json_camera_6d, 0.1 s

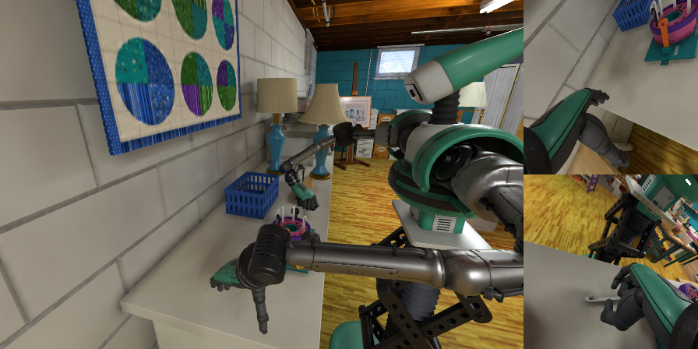R 208 164 1096, 6 92 38, 76 21 -62, 12, tips 18 28 106, 17 66 107, 7 44 74, -10 40 65, -22 39 58. L -32 264 487, 0 95 33, 56 27 -79, 96, tips 15 17 120, 21 -111 122, 4 -112 123, -12 -112 118, -28 -109 99. Base. Camera 548, -1 -94 -34
{"right": {"position": [0.208, 0.164, 1.096], "rotation": [0.652, -0.324, 0.686, 0.756, 0.208, -0.621], "gripper": 0.012, "thumb": [0.018, 0.028, 0.106], "index": [0.017, 0.066, 0.107], "middle": [0.007, 0.044, 0.074], "ring": [-0.010, 0.040, 0.065], "little": [-0.022, 0.039, 0.058]}, "left": {"position": [-0.032, 0.264, 0.487], "rotation": [0.831, -0.185, 0.524, 0.556, 0.269, -0.787], "gripper": 0.096, "thumb": [0.015, 0.017, 0.120], "index": [0.021, -0.111, 0.122], "middle": [0.004, -0.112, 0.123], "ring": [-0.012, -0.112, 0.118], "little": [-0.028, -0.109, 0.099]}, "base": [0.000, 0.000, 0.000]}

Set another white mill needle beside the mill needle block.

{"right": {"position": [0.210, 0.162, 1.101], "rotation": [0.850, -0.286, 0.443, 0.516, 0.280, -0.809], "gripper": 0.011, "thumb": [0.017, 0.028, 0.106], "index": [0.018, 0.066, 0.108], "middle": [0.007, 0.044, 0.074], "ring": [-0.010, 0.041, 0.066], "little": [-0.021, 0.039, 0.060]}, "left": {"position": [-0.032, 0.264, 0.487], "rotation": [0.831, -0.184, 0.524, 0.556, 0.269, -0.787], "gripper": 0.096, "thumb": [0.015, 0.017, 0.120], "index": [0.021, -0.111, 0.122], "middle": [0.004, -0.111, 0.123], "ring": [-0.013, -0.112, 0.119], "little": [-0.028, -0.109, 0.099]}, "base": [0.000, 0.000, 0.000]}
